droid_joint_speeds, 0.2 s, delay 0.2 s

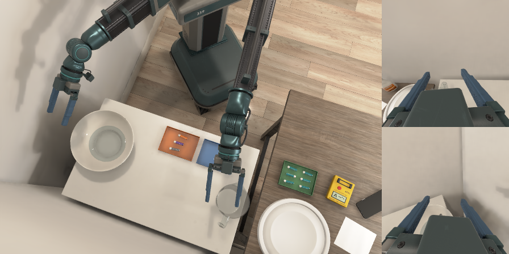R joints 73 68 61 30 -34 -15, 331 -845 266, 51 -71 -49, -86 -42 -29, 80. L joints -41 204 180 -18 -25 15, 824 -467 288, 77 -50 -40, -57 -82 -9, 80. Torso joints 714. Camera 785 -556 1203, -23 11 -97, 43 90 0

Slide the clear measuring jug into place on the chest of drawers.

[0.00, 0.000, 0.000, 0.01, 0.01, -0.01, 0.00, 0.01, 0.000, 0.000, 0.00, 0.01, 0.00, 0.00, -0.100]
